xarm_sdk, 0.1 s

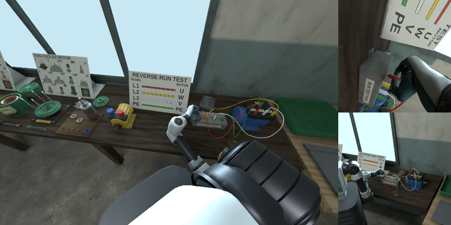R 328 -456 888, -39 -86 -32, 91 -42 3, 1, tips 18 35 105, 19 56 107, 7 45 63, -10 43 56, -22 42 51. Base. Head -33 49. Camera 73 -45 1442, 52 -35 -78, -54 -84 2
arm.set_servo_cartesian([328.4, -455.5, 888.0, 175.4, 71.1, 60.9])
arm.set_gripper_position(5)
arm.move_thumb(17.9, 35.2, 105.2)
arm.move_index(18.6, 56.3, 107.0)
arm.move_middle(6.7, 45.1, 63.4)
arm.move_ring(-10.0, 43.0, 55.7)
arm.move_little(-21.8, 41.7, 50.8)
base.move(0.0, 0.0, 0.0)
head.move(-32.6, 49.0)

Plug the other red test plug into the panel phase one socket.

arm.set_servo_cartesian([325.7, -453.6, 875.7, 175.8, 71.1, 61.2])
arm.set_gripper_position(0)
arm.move_thumb(21.7, 56.8, 91.4)
arm.move_index(23.6, 36.9, 93.1)
arm.move_middle(6.7, 45.2, 63.6)
arm.move_ring(-10.1, 43.2, 55.6)
arm.move_little(-21.2, 41.3, 50.9)
base.move(0.0, 0.1, 0.0)
